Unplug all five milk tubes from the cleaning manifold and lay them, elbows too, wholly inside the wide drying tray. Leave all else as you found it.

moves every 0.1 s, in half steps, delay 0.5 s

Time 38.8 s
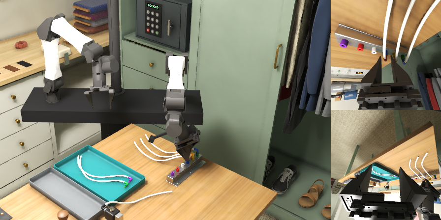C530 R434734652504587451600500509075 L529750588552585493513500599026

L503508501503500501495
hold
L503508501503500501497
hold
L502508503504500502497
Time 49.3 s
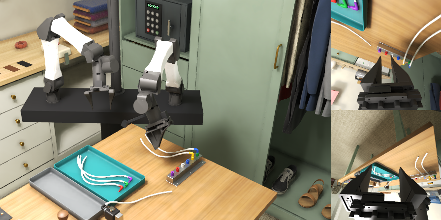C530 R434734652504587451600500509075 L502737588544582464524528593025

L543552494520500502500
L532544491518500503500
L525532491515500502500
L522526493513500501500
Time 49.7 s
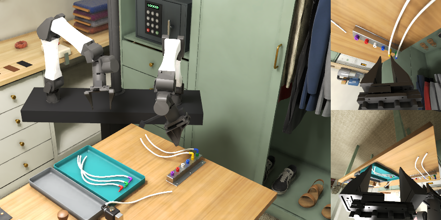C530 R434734652504587451600500509075 L521739596552583478512518598025

L517520497511500503500
L512516497
hold
hold
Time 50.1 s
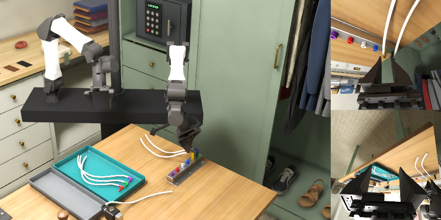C530 R434734652504587451600500509075 L531747596553584489510506599025

hold
L500508500504500502495
hold
hold
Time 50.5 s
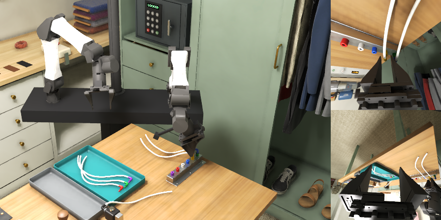C530 R434734652504587451600500509075 L534750594552585494510501599025

hold
hold
hold
L501506502503500501495
hold
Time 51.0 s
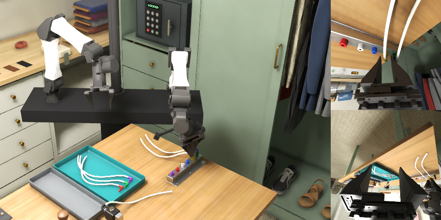C530 R434734652504587451600500509075 L534750594552585495510500599025

L503506501503500501495
hold
L501506502503500501497
hold
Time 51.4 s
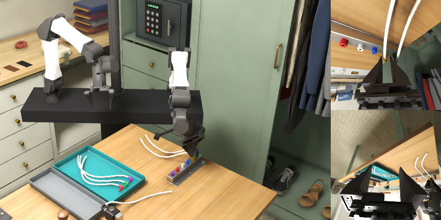C530 R434734652504587451600500509075 L534750594552585495510500599020

L502506503503500501497
hold
L503504501
L506492494499500498500
